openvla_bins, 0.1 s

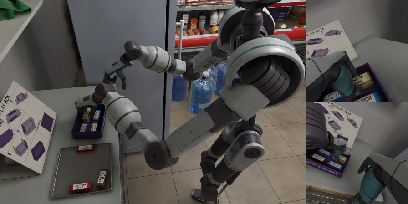R -226 -93 1365, 1 83 56, -100 -3 6, 56, tips 22 6 153, 21 110 155, 9 54 93. L -388 61 1332, -15 63 76, 99 9 12, 13, tips 22 -34 153, 23 -81 155, 9 -55 83. Base. Camera 948, -1 -76 -65

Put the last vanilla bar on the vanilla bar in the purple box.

128 128 128 128 128 128 119 128 128 128 128 128 128 128 128 128 128 128 128 128 129 127 0 128 130 128 128 126 128 128 128 128 128 128 128
